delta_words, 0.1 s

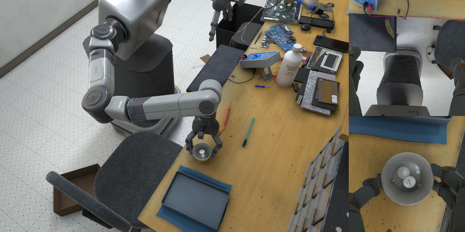R 41 818 447, -11 91 -39, -96 0 28, 59, tips 0 -39 145, 12 38 146, -12 36 147. L 135 588 873, 0 100 0, -52 0 -86, 126, tips 0 75 145, 12 -74 147, -12 -74 147. Camera 1609, -6 80 60, 100 8 0

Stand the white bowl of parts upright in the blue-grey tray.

R left 1 up 17 near 4 close 15t500513499i500487498m500488498 L right 0
